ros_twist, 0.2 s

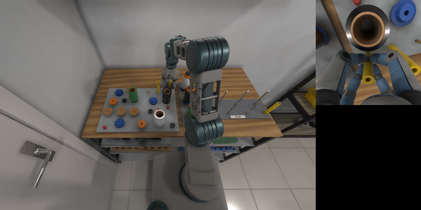R 597 110 77, 0 0 -100, 85 53 0, 16, tips 0 -18 158, 18 0 158, 0 17 158, -17 0 158. Base. Head 2 55. Camera 12 166 686, 57 2 -82, 3 -100 0

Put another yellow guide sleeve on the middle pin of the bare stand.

twist: {linear: {x: 0.000, y: 0.000, z: 0.000}, angular: {x: 0.00, y: 0.00, z: 0.00}}
gripper: {position: 0.001}
thumb: {thumb_x: 0.000, thumb_y: -0.005, thumb_z: -0.003}
index: {index_x: 0.000, index_y: 0.000, index_z: -0.004}
middle: {middle_x: 0.000, middle_y: 0.001, middle_z: -0.008}
ring: {ring_x: -0.001, ring_y: 0.000, ring_z: -0.008}
cmd_vel: {linear: {x: 0.000, y: 0.000}, angular: {z: 0.00}}
head: {pan: 0.00, tilt: 0.00}
